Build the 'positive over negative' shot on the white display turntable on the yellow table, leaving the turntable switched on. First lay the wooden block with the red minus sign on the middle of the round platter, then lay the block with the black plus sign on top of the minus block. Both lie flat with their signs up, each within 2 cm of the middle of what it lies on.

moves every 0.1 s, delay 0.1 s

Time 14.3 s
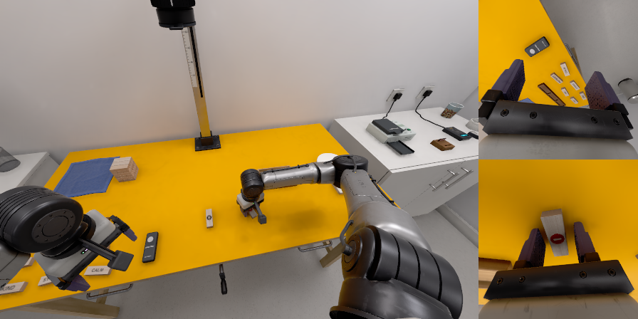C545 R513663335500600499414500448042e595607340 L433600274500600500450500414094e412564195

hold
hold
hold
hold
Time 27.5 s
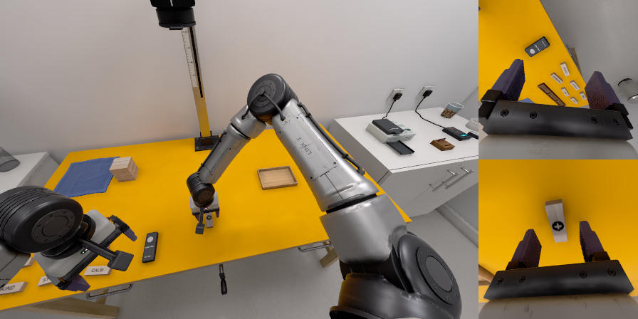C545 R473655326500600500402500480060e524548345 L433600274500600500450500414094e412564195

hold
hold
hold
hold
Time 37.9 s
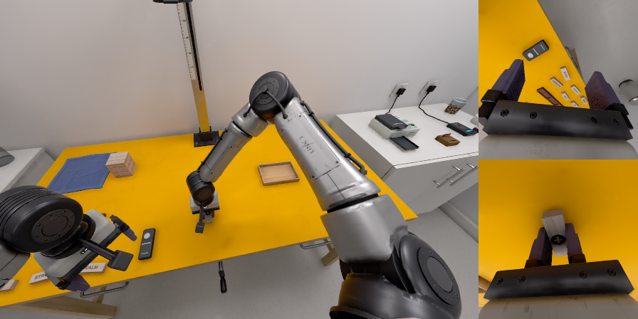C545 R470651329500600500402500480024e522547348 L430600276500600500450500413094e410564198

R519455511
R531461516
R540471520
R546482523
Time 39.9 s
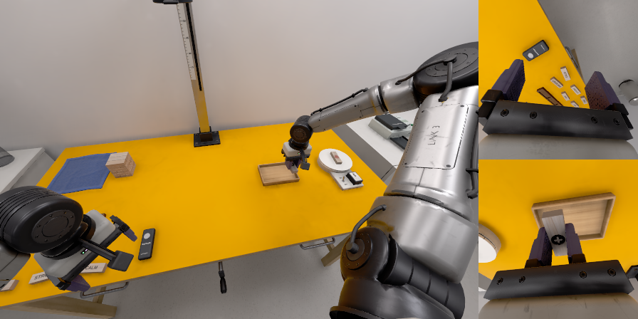C545 R556633372500600500402499481024e602534333 L429604277500600500449500414094e408568199

R550501525
R550500525
R550500525
R550501524
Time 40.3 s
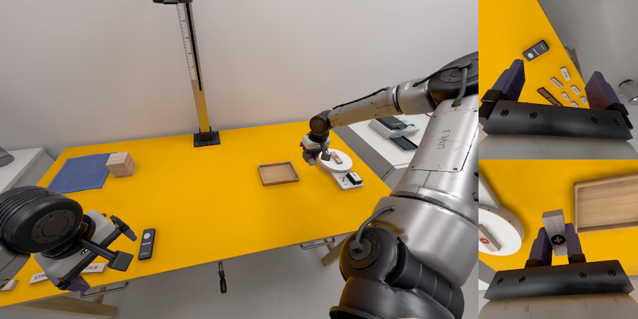C545 R578634383500600500402499481024e609535329 L429604277500600500449500414094e408568199

R549502524
R549503525
R542503522
R534503517
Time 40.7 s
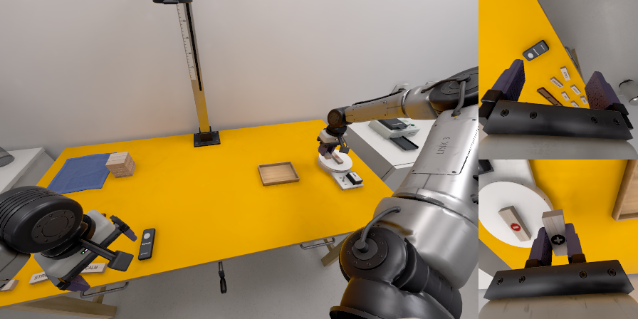C545 R599635393500600500402500481024e613541328 L429604277500600500449500414094e408568199

R521502510
R508501504
R501500501
hold
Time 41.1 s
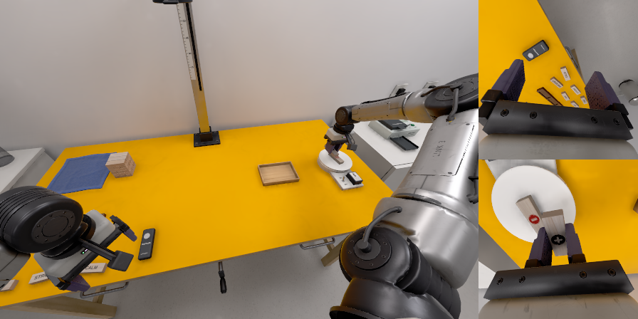C545 R606635397500600500402500481024e615545329 L429604277500600500449500414094e408568199

hold
R512504500
R524508501
R526512501
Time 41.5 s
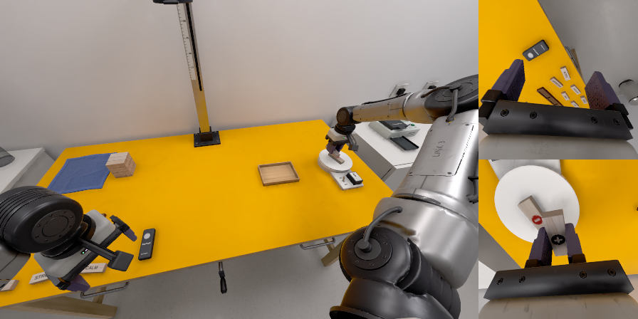C545 R609632400500600500402500480024e615541332 L429600279500600500450500414094e408563201

R519515501
R510515500
R503512500
R501509500
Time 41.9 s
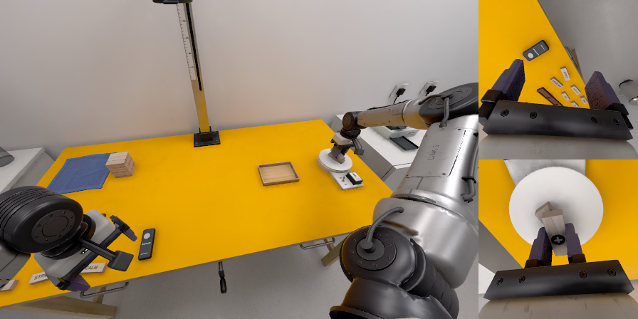C545 R616642397500600500402500481024e616550329 L429604277500600500449500414094e408568199

R500506500500500500520
hold
R500501500
hold
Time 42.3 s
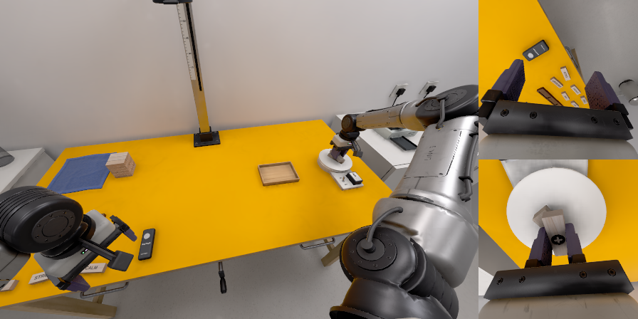C545 R615642398500600500402500480024e615549331 L428602278500600500450500414094e408566199

hold
hold
hold
hold
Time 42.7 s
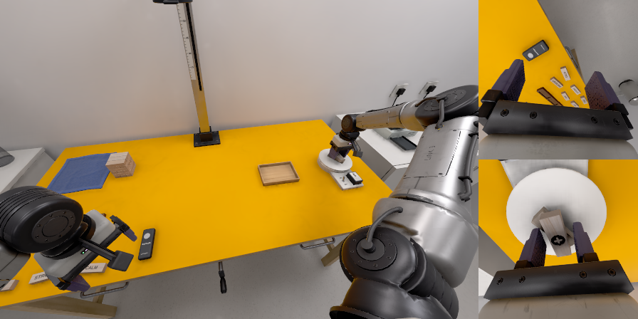C545 R616644397500600500402500481044e616551330 L429604277500600500449500414094e408568199

hold
hold
R500485500500500500536
R500470499
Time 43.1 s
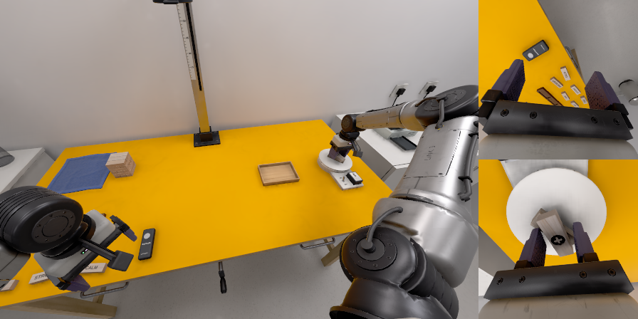C545 R616644397500600500402500481044e616551330 L429604277500600500449500414094e408568199

R500459492e503471484
R499457482
R497462470
R496472461
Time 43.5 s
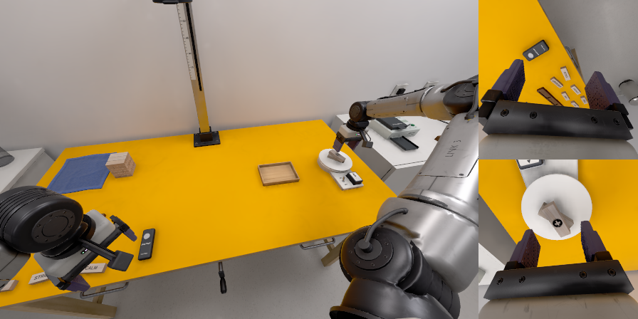C545 R615625393500600500402500480068e617539325 L428602278500600500450500414094e408566199

R496481462
R497487469
R498494482
R499498494
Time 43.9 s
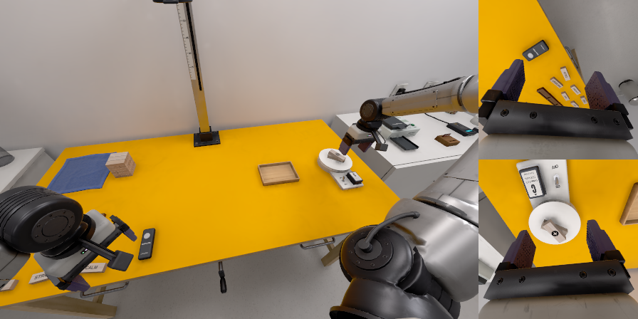C545 R614619378500600500402500481080e620528311 L429604277500600500449500414094e408568199

hold
hold
hold
hold
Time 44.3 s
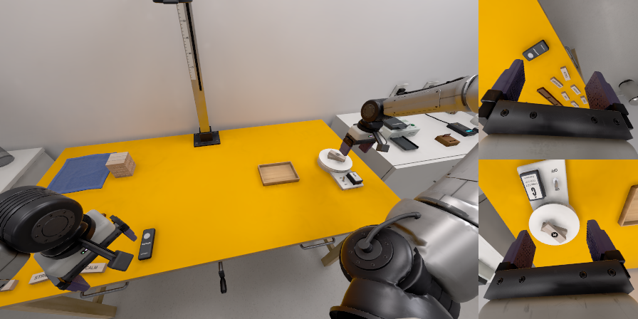C545 R614619377500600500402500481080e620527310 L429604277500600500449500414094e408568199

hold
hold
hold
hold
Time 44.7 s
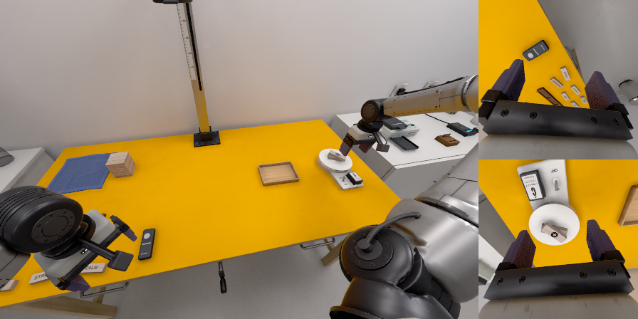C545 R614619377500600500402500481080e620527310 L429604277500600500449500414094e408568199

hold
hold
hold
hold
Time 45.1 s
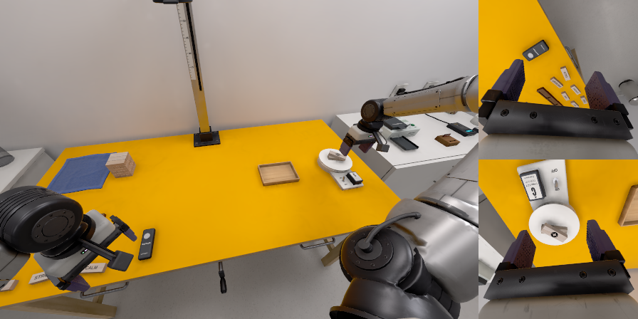C545 R614619377500600500402500481080e620527310 L429604277500600500449500414094e408568199

hold
hold
hold
hold
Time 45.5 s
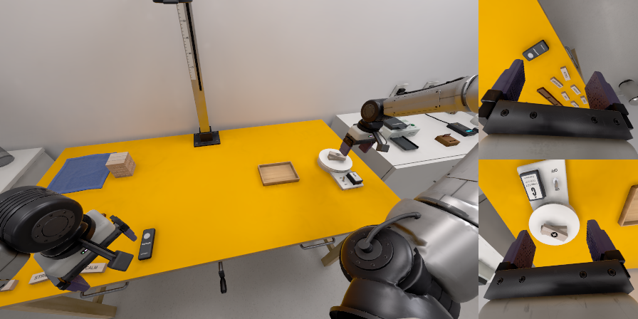C545 R614619377500600500402500481080e620527310 L429604277500600500449500414094e408568199

hold
hold
hold
hold
